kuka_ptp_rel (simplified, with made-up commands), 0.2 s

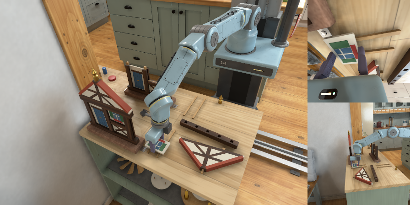R joints 11 77 9 38 -30 73 -116, 777 -105 26, 5 0 -100, -100 -1 -5, 58. Torso joints 476. Base. Camera 1226 211 716, -60 -44 -67, -52 85 -9

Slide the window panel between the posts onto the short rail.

PTP_REL {A1 1.28, A2 -4.95, A3 1.32, A4 6.82, A5 2.02, A6 -4.34, A7 2.71}
GRIP(48.5)
